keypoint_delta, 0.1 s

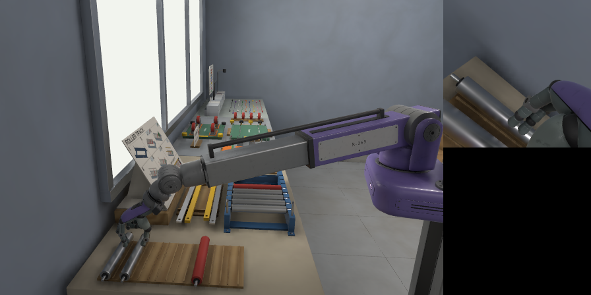R -255 563 867, 0 100 0, -100 0 7, 36, tips 15 22 122, 24 73 123, 6 73 123, -8 32 78, -18 32 70. Base. Camera 633, 0 29 96, 100 -1 0

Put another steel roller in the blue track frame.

R500503500504500501495500501t500499500m500500500r500500499l500500500 B500500500
